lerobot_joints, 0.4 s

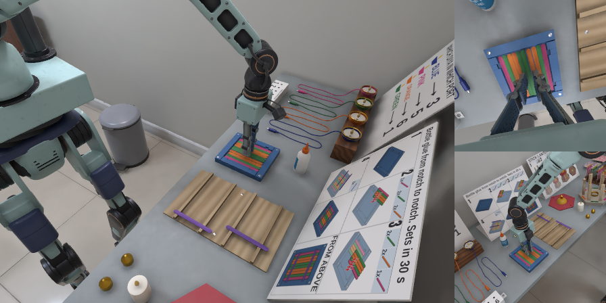R joints -41 60 5 77 -8 44 42, 457 402 44, 0 -3 -100, 13 -99 3, 14. Torso joints 430. Base. Camera 762 -125 606, -42 58 -69, 79 61 3
{"j1.pos": -40.7, "j2.pos": 59.8, "j3.pos": 5.1, "j4.pos": 77.3, "j5.pos": -8.3, "j6.pos": 44.4, "j7.pos": 42.0, "grip.pos": 10, "t1.pos": 429.6, "forward.pos": 0.0, "left.pos": 0.0, "turn_left.pos": 0.0}

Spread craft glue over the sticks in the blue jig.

{"j1.pos": -40.6, "j2.pos": 57.3, "j3.pos": 5.3, "j4.pos": 78.0, "j5.pos": -8.0, "j6.pos": 46.3, "j7.pos": 41.9, "grip.pos": 10, "t1.pos": 429.6, "forward.pos": 0.0, "left.pos": -0.1, "turn_left.pos": 0.0}
